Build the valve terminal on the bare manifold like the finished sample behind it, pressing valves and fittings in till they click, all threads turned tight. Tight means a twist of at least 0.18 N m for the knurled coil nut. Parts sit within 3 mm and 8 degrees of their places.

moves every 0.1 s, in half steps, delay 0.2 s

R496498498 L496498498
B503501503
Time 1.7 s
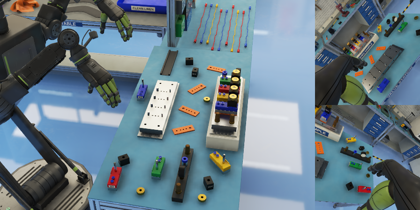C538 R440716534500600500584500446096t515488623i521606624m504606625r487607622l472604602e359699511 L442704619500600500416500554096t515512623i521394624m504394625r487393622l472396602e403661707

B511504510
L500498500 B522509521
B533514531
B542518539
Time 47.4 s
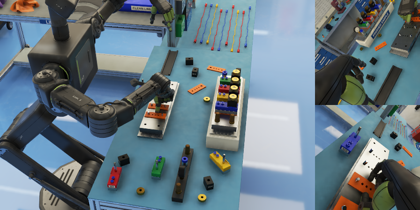C538 R486776589493600497521504598016t517525607i517567608m506545564r490542557l478541552e440721507 L490730688500600500427500568073t515512623i516395624m505454586r489458585l478456592e431728747

Lr501500498
Rt499501499i500497499 L504504488t500489501i500516500r500499496l501500498
Rt501500500i500499500r500499500 L513514473500502500500i500517499
Rt500498500i500502500 L524528456500504500500t500487501i500515496
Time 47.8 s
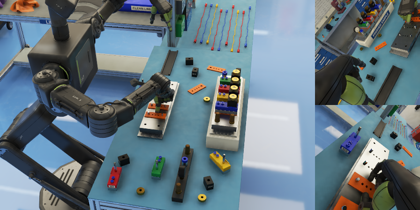C538 R486776589493600497521504598016t517525607i517567608m506545564r490542557l478541552e440721507 L490730687500600500427500568072t515512623i515395624m506456574r490460569l478461561e430727747

R497498496t500495500i500505500 L533538443500504500500t500490497i500514483e486390493
Rt499493501i499508500m500499502r500500502l500499501 L540546433500504500500t500489491i501512485
Rt499496500i499506500m500499505r500500502l501498503 L544550424498504499500t501486483i501509488
R498492499i499503500m500500506r500499506l501497503 L548552421499506497500
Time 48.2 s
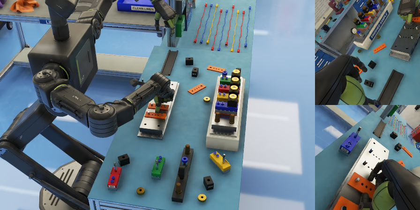C538 R486776589493600497521504598021t517522607i517570608m506544564r490541558l478541552e440721507 L497737678499600501428499570043t515496623i515420615m507456574r490460566l479461560e429704744

R498480499m500500506l500499505 L550554422499506497500t500492494i500503498
R496474494m500500505r500499504 L548554421498504499500t500486498i502513496m500500498r500500497l500499498
R491478482 L548552421498504499500t499498500i500503500m500501500r500500499l500499500
R478476458501500498500m500500502r500500502l501500502 L548552421499506497500t500490496i501509498m500500498r500500498l500499498
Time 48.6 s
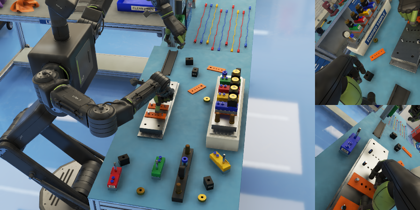C538 R486773589493600497521504598026t516519607i516575608m506544571r490540563l479539556e440720507 L508750660499600501431499573027t516483609i516426607m507456574r490460566l479461560e443687731

R464468424m500500501 L548554421499506497500t500505497i499492502m500500501r500500501l500500501
R455464402501498498500r500500502e417494439 L548556421498504499500r500500501
R451464396502498496500l500500501e409492444 L548556421498504499500
R450466397501498498500e408496452 L543552432499504497500
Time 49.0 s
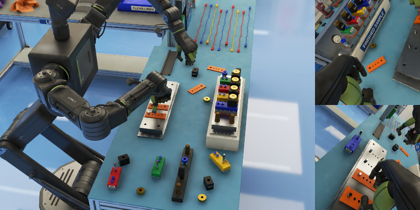C538 R481767577494600498521503598025t516519607i516575608m506543574r490540565l479539559e427719497 L519762643499600501435499576019t516477606i517430606m507456573r490460565l479460559e461685714

R450468397501498498500e408500461 L532544449499504497500
R451468400 L520532470
R452466398499498497500 L508520488
R452468398 L500512500
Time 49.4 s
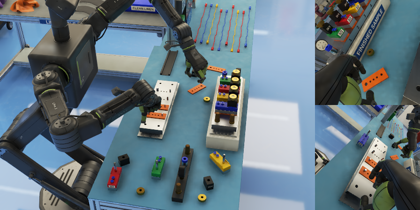C538 R470761554497600499520501598025t516519607i516575608m506543574r490540566l479539560e406719487 L527773629499600501437499578026t516481606i517425607m507456574r490460566l478461560e472690702

R452468398500498500500
R454470399501498498500e432502493
R458472405
R462476419498498499500
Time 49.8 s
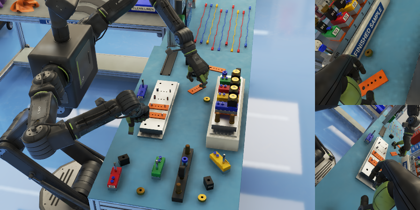C538 R460754532499600500519500598025t516519607i516575608m506543574r490540566l479539560e388721484 L528775629500600500437500578026t516481606i517425607m507456574r490460566l478461560e472690701

R469480436 L499500502
R480486459
R493494483500500500500
hold
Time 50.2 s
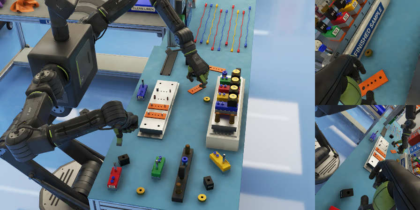C538 R452749515500600500518500598025t516519607i516575608m506543574r490540566l479539560e381721484 L528775628500600500437500578026t516481606i517425607m507456574r490460566l478461560e473690701

hold
hold
hold
R498496504
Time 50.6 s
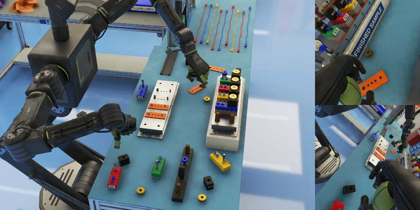C538 R452749514500600500518500598025t516519607i516575608m506543574r490540566l479539560e381721484 L528775629500600500437500578026t516481606i517425607m507456574r490460566l478461560e473690701

R499496506 L500498504
L499498506
hold
hold
hold
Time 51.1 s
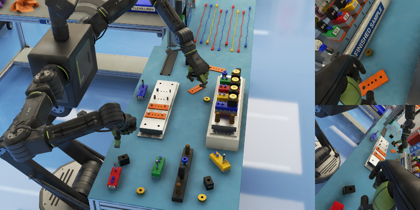C538 R452749514500600500518500598025t516519607i516575608m506543574r490540566l479539560e381721484 L528775629500600500437500578026t516481606i517425607m507456574r490460566l478461560e473690701

L499500502
L500504500
L501508498
L503510499
L500510500
L500508500498502499500
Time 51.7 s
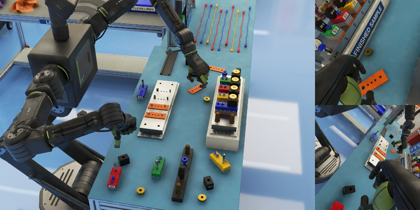C538 R452749514500600500518500598025t516519607i516575608m506543574r490540566l479539560e381721484 L528777629500600500437500578026t516481606i517425607m507456574r490460566l478461560e473691700

L499510502
L499510502
L499510502
L500508500
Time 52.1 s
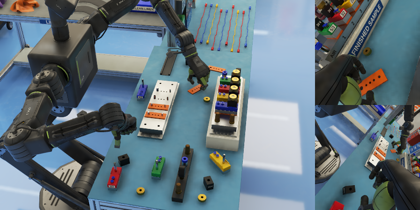C538 R452749514500600500518500598025t516519607i516575608m506543574r490540566l479539560e381721484 L529780628500600500438500578026t516481606i517425607m507456574r490460566l478461560e474693700

L499508502
L499510502
L499510502
L499498502
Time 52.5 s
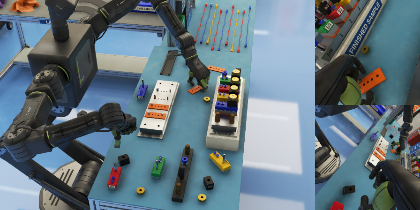C538 R452749514500600500518500598025t516519607i516575608m506543574r490540566l479539560e381721484 L529782628500600500438500578026t516481606i517425607m507456574r490460566l478461560e475694699

Lt501500501
Lt500500501
hold
hold
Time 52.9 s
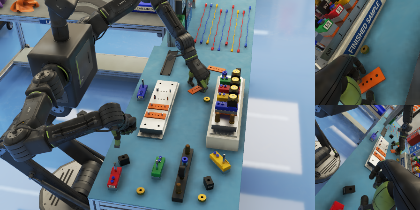C538 R452749514500600500518500598025t516519607i516575608m506543574r490540566l479539560e381721484 L529782628500600500438500578026t516481606i517425607m507456574r490460566l478461560e475694699

hold
Lt500498500i500502501
Lt501495500i500505501
hold
L496500503i501505500
Li501505500
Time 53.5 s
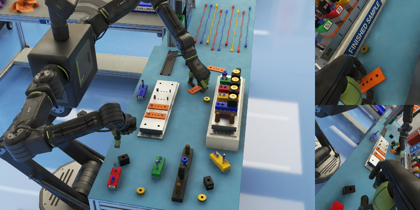C538 R452749514500600500518500598025t516519607i516575608m506543574r490540566l479539560e381721484 L529782628500600500438501578020t517478607i517429608m507456574r490460566l478461560e475694699

Li501505500
L499500502t500498500i500505500
Lt500500499i500501499
Lt500497499i500502499m500500498r500500498l501500498
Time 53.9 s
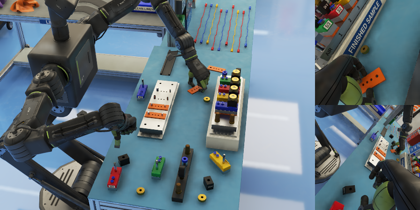C538 R452749514500600500518500598025t516519607i516575608m506543574r490540566l479539560e381721484 L529782628500600500438501578017t517477607i517434608m507456574r490460566l478461560e475693699

L498502504m500500497r500500497
Lt500496499i500504499l501500497
Lm500500497r500500497
Li501505499m500500497r500500497l500500498
Lm500500497l500500498
Lm500500497r500500497l500500498
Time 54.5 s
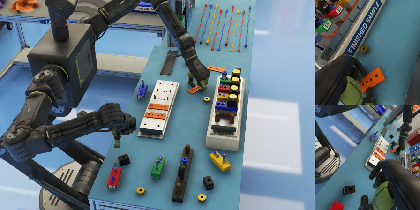C538 R452749514500600500518500598025t516519607i516575608m506543574r490540566l479539560e381721484 L529782628500600500438501578016t517475607i517433607m507456570r490460562l479461557e475694699

hold
Lm500500497r500499498l500499498
L499500502
L499496502
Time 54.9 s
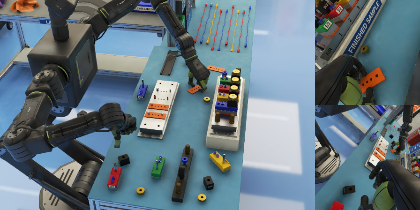C538 R452749514500600500518500598025t516519607i516575608m506543574r490540566l479539560e381721484 L529782628500600500438501578016t517475607i518433608m507456566r490460559l479460554e475694699

L499488502m500499499r500499499l500499499
L499480502
L499476502
L497466501500498500500
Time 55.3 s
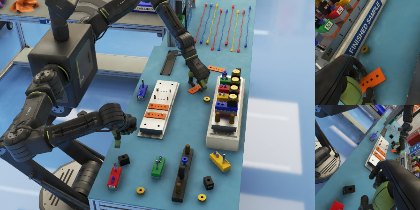C538 R452749514500600500518500598025t516519607i516575608m506543574r490540566l479539560e381721484 L529780628500600500438500578016t517475607i518433608m507455564r490459558l478459553e475693700

L494456499500492500500e488484510
L487452496499480502500e482466500
L478452496499468502500e478456491
L472458493502458501500e480466495
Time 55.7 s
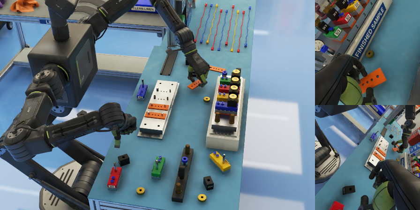C538 R452749514500600500518500598025t516519607i516575608m506543574r490540566l479539560e381721484 L528772628500600499432500573016t517475607i518433608m507455564r490459558l478459552e472688701

L470470492500450500500e490482497
L469476491498444499500e499496497
L465480489498436499500e510510494
L461484489500428500500e526532488
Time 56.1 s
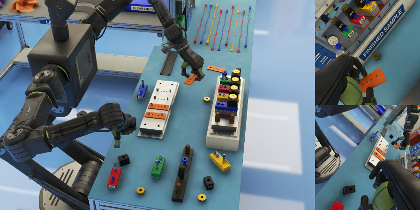C538 R452749514500600500518500598025t516519607i516575608m506543574r490540566l479539560e381721484 L521765626500600500411500545016t517475607i518433608m507455564r490459558l478459552e469683700

L459488489500424500500e542562483
L461490494498428499500e551590483
L475494501500454500500e535568488
L490498506
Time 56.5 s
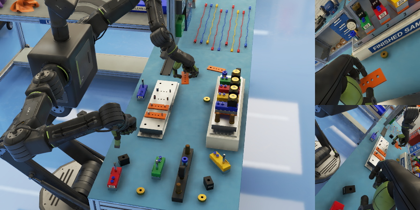C538 R452749514500600500518500598025t516519607i516575608m506543574r490540566l479539560e381721484 L512763623501600499400501493016t517475607i518433608m507455564r490459558l478459552e477696697

L496500504499498502500
L496500503
hold
hold
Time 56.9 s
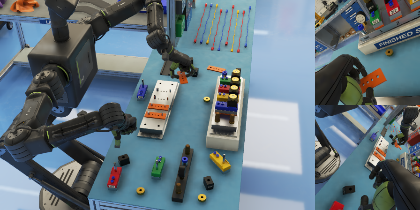C538 R452749514500600500518500598025t516519607i516575608m506543574r490540566l479539560e381721484 L511763623500600499401500486016t517475607i518433608m507455564r490459558l478459552e478699697

hold
L499500502
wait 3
L489486522500504500500e484476519
L479470543500510500500e464454542
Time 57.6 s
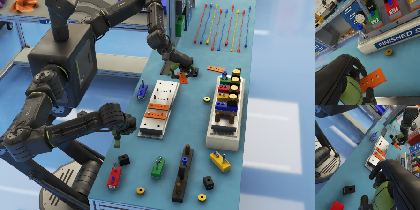C538 R452749514500600500518500598025t516519607i516575608m506543574r490540566l479539560e381721484 L511763623500600499401500486016t517475607i518433608m507455564r490459558l478459552e478699697

L469454563500514500500e447454567
L462448577500516500500
L459442587500518500500e422486600
L457438591500520500500e411502603
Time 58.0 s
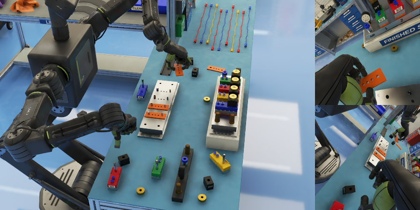C538 R452749514500600500518500598025t516519607i516575608m506543574r490540566l479539560e381721484 L505754636500600499400500495016t517475607i518433608m507455564r490459558l478459552e468691711

L457436591502520501500
L457438591502520501500
L461442588502520501500
L465446581502518501500
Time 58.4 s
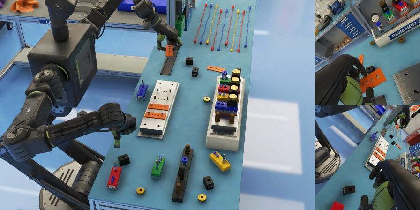C538 R452749514500600500518500598025t516519607i516575608m506543574r490540566l479539560e381721484 L496741655500600499401500510016t517475607i518433608m507455564r490459558l478459552e448696733

L472454566502514501500
L479464552502510501500
L488480528502506501500
hold
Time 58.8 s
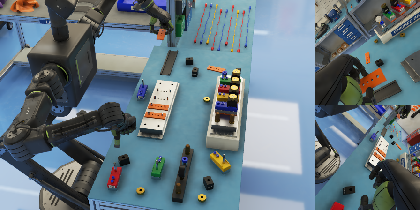C538 R452749514500600500518500598025t516519607i516575608m506543574r490540566l479539560e381721484 L489731670500600499402501522016t517475607i518433608m507455564r490459558l478459552e436708743

hold
hold
hold
hold
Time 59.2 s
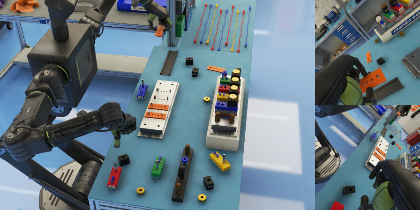C538 R452749514500600500518500598025t516519607i516575608m506543574r490540566l479539560e381721484 L489730671500600500403500523016t517475607i518433608m507455564r490459558l478459552e435709743

hold
L502498501
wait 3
L499498502
L500498504
L502498510500498500500
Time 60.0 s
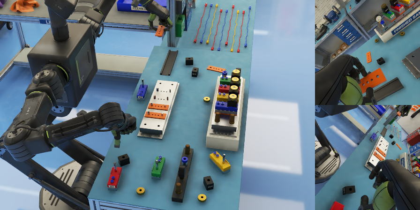C538 R452749514500600500518500598025t516519607i516575608m506543574r490540566l479539560e381721484 L489730671500600500403500523016t517475607i518433608m507455564r490459558l478459552e435709743

L502498514500496500500
L505498518500496500500
L506500523500496500500
L506500529500496500500e486514506
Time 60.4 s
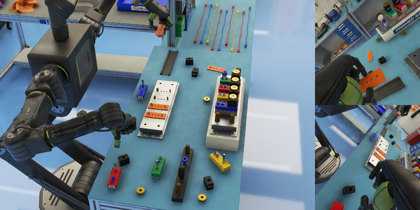C538 R452749514500600500518500598025t516519607i516575608m506543574r490540566l479539560e381721484 L490730674500600500402500520016t517475607i518433608m507455564r490459558l478459552e434710744

L505500531500494500500e483512507
L505502531e483514507
L506506532500496500500e486518506
L509508531
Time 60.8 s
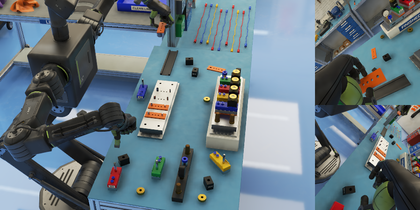C538 R452749514500600500518500598025t516519607i516575608m506543574r490540566l479539560e381721484 L491730681500600500401500517016t517475607i518433608m507455564r490459558l478459552e431714746

L508510529500498500500
L510512525
L511514519503502499500
L511516510503504499500
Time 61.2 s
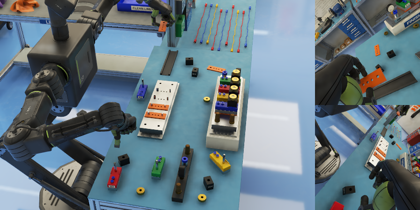C538 R452749514500600500518500598025t516519607i516575608m506543574r490540566l479539560e381721484 L493733687500600500401500515016t517475607i518433608m507455564r490459558l478459552e429720747

L512516504500506500500
L513514497500508500500
L512510493500508500500
L508508493500508500500
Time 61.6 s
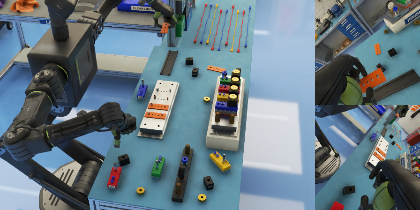C538 R452749514500600500518500598025t516519607i516575608m506543574r490540566l479539560e381721484 L496736688500600500402500520016t517475607i518433608m507455564r490459558l478459552e429722747

L504506497
L503502499e501500498
L506502492500504500500
L508502484500510500500
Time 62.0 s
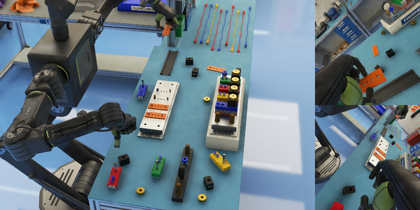C538 R452749514500600500518500598025t516519607i516575608m506543574r490540566l479539560e381721484 L497738687500600501403500523016t517475607i518433608m507455564r490459558l478459552e429722747

L514506476500514500500
L520506465500518500500
L521504457500522500500
L519500452500524500500
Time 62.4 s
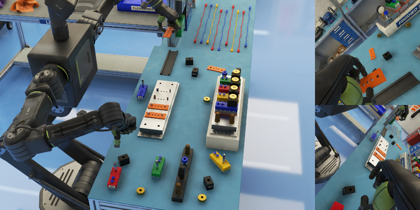C538 R452749514500600500518500598025t516519607i516575608m506543574r490540566l479539560e381721484 L501739682500600501406500533016t517475607i518433608m507455564r490459558l478459552e431715746

L516496454498522499500
L513492460499520497500
L510490467499516497500
L507490472500512500500
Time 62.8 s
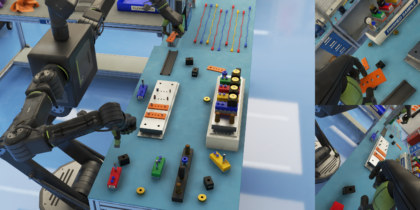C538 R452749514500600500518500598025t516519607i516575608m506543574r490540566l479539560e381721484 L505739672500600501412500548016t517475607i518433608m507455564r490459558l478459552e435704742

L505492480500510500500
L503494486498508499500
L502496492
L501498498500502500500
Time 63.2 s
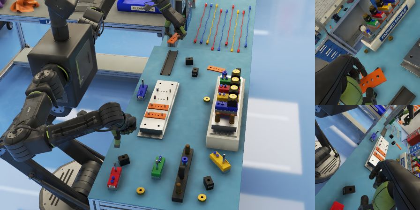C538 R452749514500600500518500598025t516519607i516575608m506543574r490540566l479539560e381721484 L506737667501600501417500555016t517475607i518433608m507455564r490459558l478459552e438699740

hold
hold
L478520518500508500500
L455542533500518500500
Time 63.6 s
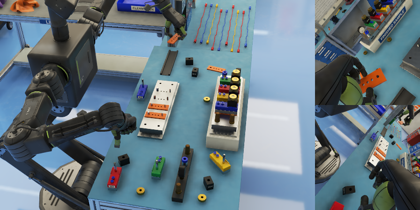C538 R452749514500600500518500598025t516519607i516575608m506543574r490540566l479539560e381721484 L506737666501600501417500556016t517475607i518433608m507455564r490459558l478459552e438699739

L447550540497522501500
L447550540499522502500
L447552534500522500500
L449552526500524500500
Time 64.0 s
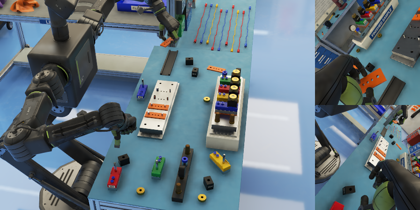C538 R452749515500600500518500598025t516519607i516575608m506543574r490540566l479539560e381721484 L496748674500600500426500567016t517475607i518433608m507455564r490459558l478459552e430720747

L457552501499530502500
L469546472502532501500
L489530445502528501500
L507512428500520500500
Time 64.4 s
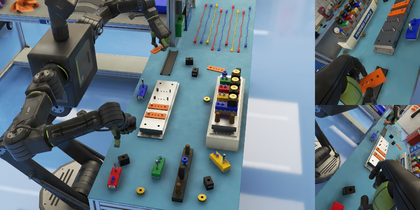C538 R452749515500600500518500598025t516519607i516575608m506543574r490540566l479539560e381721484 L487759675500600500442501582016t517475607i518433608m507455564r490459558l478459552e425737747

L518504422500516500500e557350479
L518502427499514502500
L511500452
hold
